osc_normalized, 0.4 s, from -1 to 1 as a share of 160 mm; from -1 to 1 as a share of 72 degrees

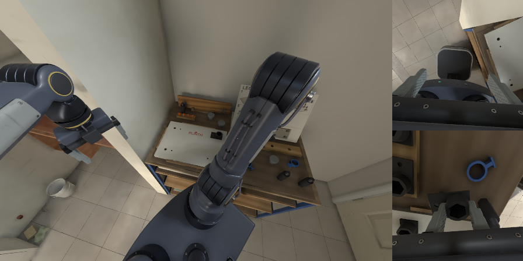R 84 -480 95, 9 10 -99, -73 69 0, 38. L 377 -15 366, 0 0 -100, 0 -100 0, 110. Base. Head -46 52. Camera 23 -56 726, 42 -44 -79, -73 -69 0

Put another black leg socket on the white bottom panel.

[0.344, 0.544, -0.040, 0.000, 0.000, 0.536, 0.41, 0.000, 0.000, 0.000, 0.000, 0.000, 0.000, -1.00, 0.000, 0.000, 0.000, 0.000, 0.000]
